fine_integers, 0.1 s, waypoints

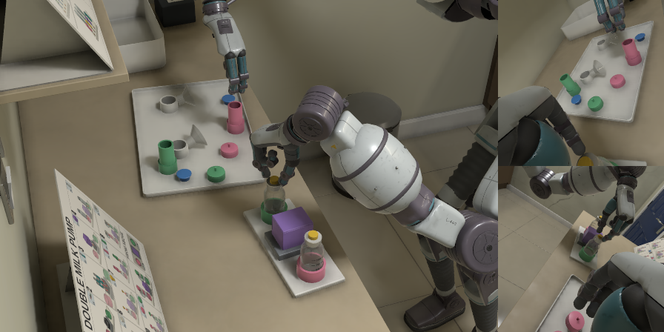R 606 -379 160, 0 3 -100, 26 96 3, 53, tips 21 21 153, 33 95 155, 9 95 154. L 698 -27 139, 0 1 -100, -42 91 1, 12, tips 22 -35 153, 23 -81 155, 9 -55 79. Base. Camera 1371 1058 1213, -38 -67 -64, -87 50 -1
60569,-37905,15960,-4158,-31122,-424,5306,2132,2145,15341,3345,9482,15472,897,9501,15448,69836,-2719,13869,6743,-30677,-174,1215,2158,-3547,15256,2303,-8064,15476,885,-5541,7870,0,0,0

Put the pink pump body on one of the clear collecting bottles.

60542,-37905,15985,-4278,-30970,-419,5212,2119,2216,15338,3344,9420,15471,896,9553,15454,69836,-2720,13867,6743,-30679,-77,1254,2175,-3497,15253,2275,-8213,15475,885,-5494,8365,15,0,-1
